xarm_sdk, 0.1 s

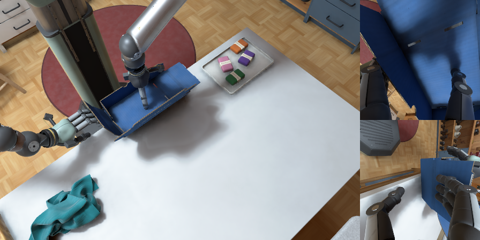R 387 -200 881, -8 77 -63, -2 63 78, 68, tips 0 -43 145, 23 42 146, 0 42 146, -23 41 146. L 358 51 847, -12 7 -99, 87 -47 -14, 126, tips 0 78 144, 23 -74 147, 0 -74 147, -23 -74 146. Base. Camera 1003 -242 1841, -39 28 -88, 64 77 -4
right.set_servo_cartesian([387.0, -199.6, 881.2, 129.0, -1.9, -175.6])
right.set_gripper_position(458)
right.move_thumb(0.0, -43.2, 144.7)
right.move_index(23.0, 42.1, 146.5)
right.move_middle(0.0, 42.4, 146.4)
right.move_ring(-23.0, 41.1, 146.4)
left.set_servo_cartesian([357.7, 50.9, 847.4, -171.8, -0.1, 61.9])
left.set_gripper_position(850)
left.move_thumb(0.0, 77.8, 143.9)
left.move_index(23.0, -74.2, 146.7)
left.move_middle(0.0, -73.8, 146.8)
left.move_ring(-23.0, -73.9, 146.5)
base.move(0.0, 0.0, 0.0)

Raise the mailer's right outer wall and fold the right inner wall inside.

right.set_servo_cartesian([400.1, -188.4, 886.7, 129.1, 3.5, -171.6])
right.set_gripper_position(486)
right.move_thumb(0.0, -45.2, 144.7)
right.move_index(23.0, 43.1, 146.5)
right.move_middle(0.0, 43.4, 146.4)
right.move_ring(-23.0, 44.1, 146.4)
left.set_servo_cartesian([355.5, 52.5, 838.9, -168.3, -0.1, 61.2])
left.set_gripper_position(805)
left.move_thumb(0.0, 67.8, 147.9)
left.move_index(23.0, -73.1, 147.0)
left.move_middle(0.0, -73.9, 146.7)
left.move_ring(-23.0, -74.0, 146.4)
